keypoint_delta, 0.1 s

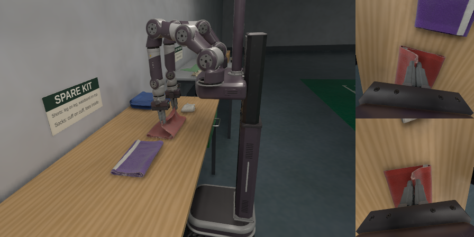R -42 502 1426, 8 100 0, 97 -8 -24, 9. L -108 500 1193, 7 100 -4, -97 8 23, 5. Base. Camera 1401, -2 38 93, 100 5 0

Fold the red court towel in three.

R493503502509499499500499501 L493503502510499498501499500
